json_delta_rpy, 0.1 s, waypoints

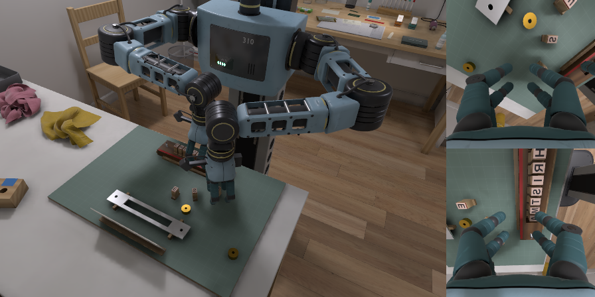R 389 40 84, -2 -1 -100, -100 1 2, 45, tips 19 -31 131, 19 30 131, -19 29 131, -19 -29 131. L 489 141 88, 0 0 -100, -78 -63 0, 25, tips 19 21 131, 19 -20 131, -19 -20 131, -19 20 131. Base. Camera 915 352 659, -67 -32 -66, -46 89 4

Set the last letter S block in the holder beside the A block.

{"right": {"position": {"x": 85.9, "y": -52.6, "z": 4.7}, "rotation": {"roll": -0.5, "pitch": -0.4, "yaw": -0.1}, "grip": 0.42, "thumb": {"thumb_x": 0.0, "thumb_y": -0.7, "thumb_z": 0.0}, "index": {"index_x": 0.0, "index_y": 1.4, "index_z": -0.4}, "middle": {"middle_x": 0.0, "middle_y": 1.7, "middle_z": 0.0}, "ring": {"ring_x": 0.0, "ring_y": -2.5, "ring_z": 0.0}}, "left": {"position": {"x": 0.3, "y": -11.2, "z": -0.1}, "rotation": {"roll": -2.9, "pitch": -2.2, "yaw": 0.1}, "thumb": {"thumb_x": 0.0, "thumb_y": 0.1, "thumb_z": 0.0}, "index": {"index_x": 0.0, "index_y": -0.6, "index_z": 0.9}, "middle": {"middle_x": 0.0, "middle_y": 0.0, "middle_z": -0.1}, "ring": {"ring_x": 0.0, "ring_y": 0.8, "ring_z": 0.0}}, "base": {"forward": -0.4, "left": -0.2, "turn_left": 0.0}}
